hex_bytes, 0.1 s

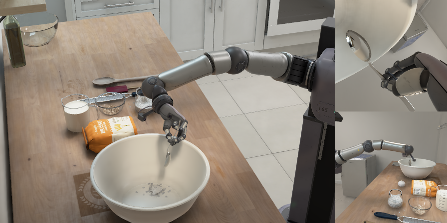R 3 933 1267, -16 12 -98, 92 37 -10, 0, tips 12 35 104, 19 44 104, 5 44 104, -9 36 47. Camera 2038, -1 55 84, 100 1 0

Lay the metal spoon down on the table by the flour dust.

7F47FE7D57E781E77FFFF800800800800800800800800800800800800
